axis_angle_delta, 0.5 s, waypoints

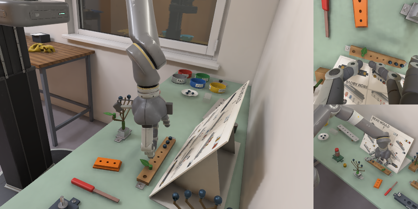R 672 -182 87, 14 0 -99, -12 99 -2, 15, tips 0 -20 175, 30 123 159, 0 18 178, -30 125 157. Camera 796 -663 494, -22 86 -46, 95 29 9

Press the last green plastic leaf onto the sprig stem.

position: 0.5 -1.2 -3.6; rotation: 0.01 0.02 -1.00 0.7; gripper: 1.5; thumb: 0.0 0.0 0.0; index: 0.0 0.2 -0.2; middle: 0.0 0.0 0.0; ring: 0.0 0.0 0.0
